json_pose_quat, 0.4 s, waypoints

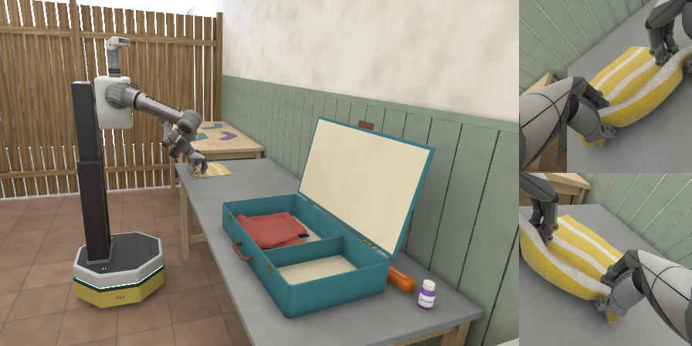R 517 -82 24, 4 5 -100, 99 12 4, 17, tips 15 27 135, 25 61 136, 7 59 136, -12 60 132. L 508 90 22, 6 -5 -100, -99 9 -6, 22, tips 15 -27 135, 25 -65 136, 7 -66 136, -12 -64 132. Base. Camera 185 -2140 685, 32 90 -30, 95 -32 5
{"right": {"position": [0.517, -0.082, 0.024], "rotation": [0.003, -0.661, -0.750, -0.032], "gripper": 0.017, "thumb": [0.015, 0.027, 0.135], "index": [0.025, 0.061, 0.136], "middle": [0.007, 0.059, 0.136], "ring": [-0.012, 0.060, 0.132]}, "left": {"position": [0.508, 0.090, 0.022], "rotation": [0.003, -0.672, 0.740, -0.038], "gripper": 0.022, "thumb": [0.015, -0.027, 0.135], "index": [0.025, -0.065, 0.136], "middle": [0.007, -0.066, 0.136], "ring": [-0.012, -0.064, 0.132]}, "base": [0.000, 0.000, 0.000]}

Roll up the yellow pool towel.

{"right": {"position": [0.522, -0.082, 0.024], "rotation": [0.039, -0.667, -0.744, 0.003], "gripper": 0.000, "thumb": [0.017, 0.044, 0.132], "index": [0.024, 0.049, 0.134], "middle": [0.006, 0.050, 0.134], "ring": [-0.012, 0.053, 0.131]}, "left": {"position": [0.514, 0.091, 0.023], "rotation": [-0.036, -0.677, 0.735, 0.000], "gripper": 0.000, "thumb": [0.016, -0.035, 0.134], "index": [0.025, -0.053, 0.136], "middle": [0.007, -0.056, 0.135], "ring": [-0.012, -0.054, 0.131]}}
